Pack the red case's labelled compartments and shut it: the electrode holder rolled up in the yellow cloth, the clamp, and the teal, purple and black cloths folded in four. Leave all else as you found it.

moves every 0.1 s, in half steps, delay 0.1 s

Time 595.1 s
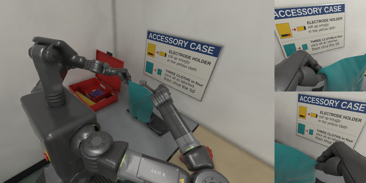C534 R527608403478581554557465575000t515545625i521554627m504547626r487547622l472549609e550600287 L490608435560578480433534434000t512459625i518448626m504451626r487453622l472451609e376592467

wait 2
R500500500496502498500 L500498500503498505500
R501502502492504495500 L501500502508496509500
R503502505489506490500 L502502503512494516500
R506504506486508485500e509482530 L503504505517490520500e535464500
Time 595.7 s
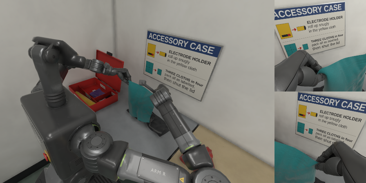C534 R528608403480583552557466575000t515545625i521554627m504547626r487547622l472549609e550600288 L490608436558580483433534434000t512459625i518448626m504451626r487453622l472451609e378591467

R506506506484508484500 L504504507518490522500
R505506504484508484500 L504504507518490522500
R504504502486506488500 L503504505514492520500
R502500503490504492500 L501502502510494513500
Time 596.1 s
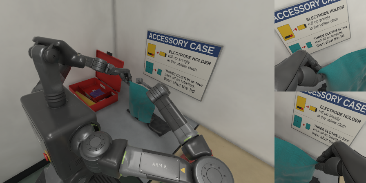C534 R530610404493590543558469576000t516545625i521554627m504547626r487547622l472549609e552596296 L491610438544590498432531433000t513459625i518448626m504451626r487453622l472451609e388582466

R501500502495504496500 L498500501506498506500
L497498499
hold
hold
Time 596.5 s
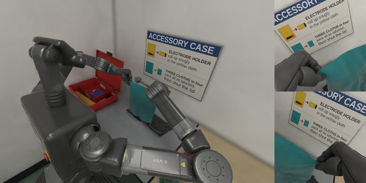C534 R531610404496592540558470575000t516545625i521554627m504547626r487547622l472549609e552596298 L491610438540592501432531433000t513459625i518448626m504451626r487453622l472451609e389581466

hold
hold
R497498499
hold
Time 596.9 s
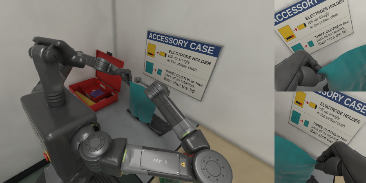C534 R530610404496592540558470575000t516545625i521554627m504547626r487547622l472549609e552596298 L491610438540592501432531433000t513459625i518448626m504451626r487453622l472451609e389581466

hold
hold
hold
hold
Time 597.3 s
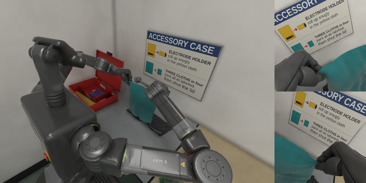C534 R530610404496592540558470575000t516545625i521554627m504547626r487547622l472549609e552596298 L491610438540592501432531433000t513459625i518448626m504451626r487453622l472451609e389581466

hold
hold
hold
hold
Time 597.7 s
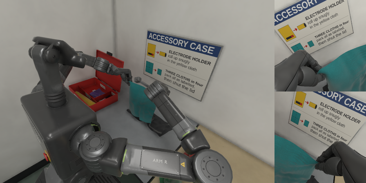C534 R530610404496592540558470575000t516545625i521554627m504547626r487547622l472549609e552596298 L491610438540592501432531433000t513459625i518448626m504451626r487453622l472451609e389581466

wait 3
R499498498 L497498502
R502498496 L495498503
R501498495 L494498501
R501498495 L494498501
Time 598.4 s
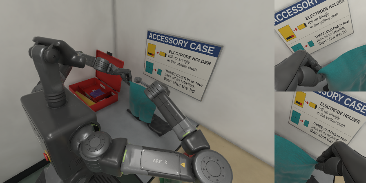C534 R531610404496592540558470575000t516545625i521554627m504547626r487547622l472549609e552596297 L491610439540592501432531433000t513459625i518448626m504451626r487453622l472451609e388582466

R501498495502498499500 L492498502
R504498495 L493498504
R504498495 L493498504
R502496496 L493498504
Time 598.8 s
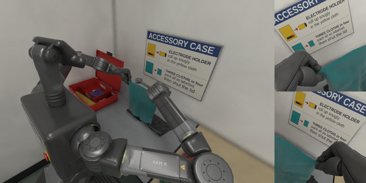C534 R532610403496591541558469576000t516545625i521554627m504547626r487547622l472549609e552596295 L490610439540592501432531433000t513459625i518448626m504451626r487453622l472451609e387582466

R501496495 L493498504
R497498499 L499498498
hold
hold
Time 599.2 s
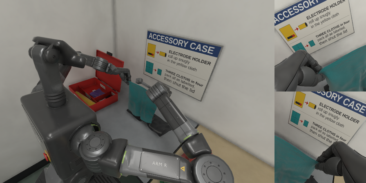C534 R532610402496591541558469576000t516545625i521554627m504547626r487547622l472549609e552596295 L489610440540592501432531433000t513459625i518448626m504451626r487453622l472451609e387582466

hold
hold
hold
hold
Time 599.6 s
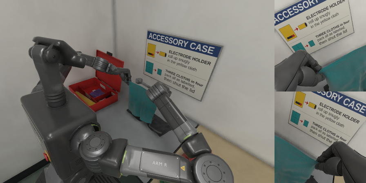C534 R532610402496591541558469576000t516545625i521554627m504547626r487547622l472549609e552596295 L490610440540592501432531433000t513459625i518448626m504451626r487453622l472451609e387582466

hold
L498498501
R501498502 L499498503 B499500500
R502498503 L502498503 B498500500
R503498505 L503498505 B496500500
R505496509 L504498507 B494500500
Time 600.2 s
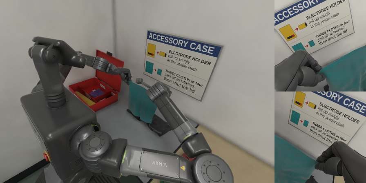C534 R532610403496591541558469576000t516545625i521554627m504547626r487547622l472549609e552596295 L490610440540592501432531433000t513459625i518448626m504451626r487453622l472451609e387582466

R508496509 L506498510 B492500500
R509496511 L510498513 B491500500
R511498514 L511498514 B490500500
R513498518 L513498518 B489500500
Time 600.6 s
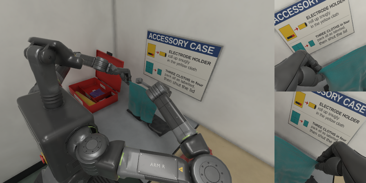C534 R532610402496591541558469576000t516545625i521554627m504547626r487547622l472549609e549597294 L490610440540592501432531433000t513459625i518448626m504451626r487453622l472451609e385583463

R516498518 L515498521 B488500500
R517498520 L517498520 B486500500
R518498522 L517498520 B485500500
R518496522 L517496520 B485500500
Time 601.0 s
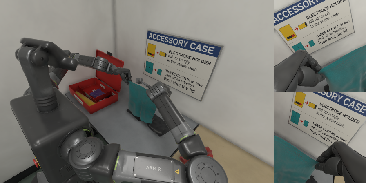C534 R532611403496591540558469576000t516545625i521554627m504547626r487547622l472549609e546597293 L490611440540592501432530433000t513459625i518448626m504451626r487453622l472451609e383584459

R521496523 L519496524 B485500500
R522498524 L521498527e509498499 B484500500
R522498524 L521498527 B483500500
R519496524 L519496524 B484500500
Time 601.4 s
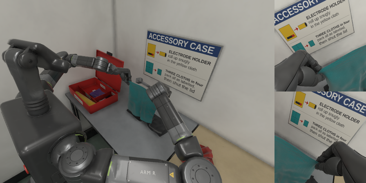C534 R532611403496591540558469576000t516545625i521554627m504547626r487547622l472549609e542598292 L490611440540592501432530433000t513459625i518448626m504451626r487453622l472451609e381584453

R521496523 L519498524 B484500500
R522498524 L519498524 B484500500
R520498525e500492516 L520498525 B484500500
R518498522e500494516 L518498522 B486500500
